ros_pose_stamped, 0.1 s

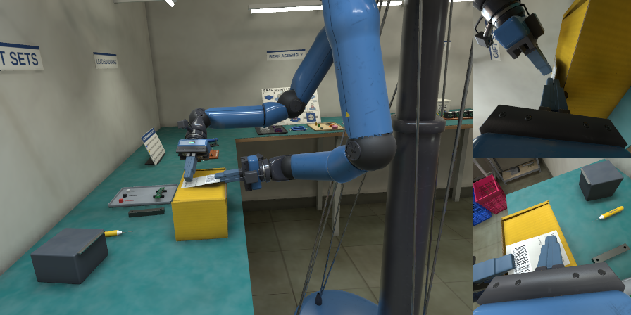R 497 202 138, -14 75 -64, 98 18 0, 0. L 414 168 128, 92 38 -8, -8 -3 -100, 0. Base. Camera 30 996 449, 35 -90 -28, -94 -35 -6
right_pose: {position: {x: 0.4974, y: 0.2017, z: 0.1383}, orientation: {x: -0.582, y: -0.696, z: -0.269, w: 0.325}}
right_gripper: {position: 0.0000}
left_pose: {position: {x: 0.4136, y: 0.1677, z: 0.1279}, orientation: {x: -0.612, y: 0.410, z: -0.376, w: 0.563}}
left_gripper: {position: 0.0003}
base: {forward: 0.0000, left: 0.0000, turn_left: 0.000}

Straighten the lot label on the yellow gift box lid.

right_pose: {position: {x: 0.4968, y: 0.2005, z: 0.1320}, orientation: {x: -0.582, y: -0.695, z: -0.270, w: 0.324}}
left_pose: {position: {x: 0.4132, y: 0.1671, z: 0.1277}, orientation: {x: -0.612, y: 0.411, z: -0.375, w: 0.562}}
left_gripper: {position: 0.0000}
base: {forward: -0.0001, left: -0.0002, turn_left: 0.000}
